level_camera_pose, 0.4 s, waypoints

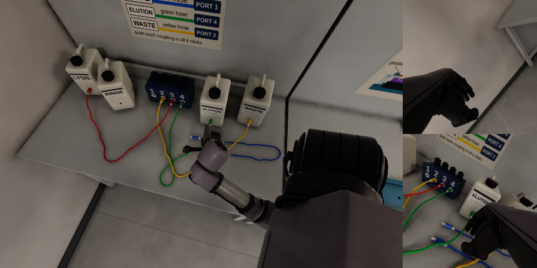R 17 670 316, -13 99 10, 21 -7 98, 23, tips 15 28 124, 22 66 126, 5 66 125, -11 40 66, -27 37 59. L -444 572 -274, -14 97 -21, 93 5 -38, 23, tips 15 -28 124, 22 -66 125, 5 -66 125, -11 -40 67, -27 -38 59. Base. Head -66 62. Camera 1621, 0 88 47, 100 0 0
R504667329487599510521493598023t500500500i500500500m500500500r500500500l500500500 L389643182486597479593505462023t500500500i500500500m500500500r500500500l500500500 B500500500 E500500

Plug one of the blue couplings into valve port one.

R504667329486599510521493598023 L389643182486597479593505463023i500499500 B510506539
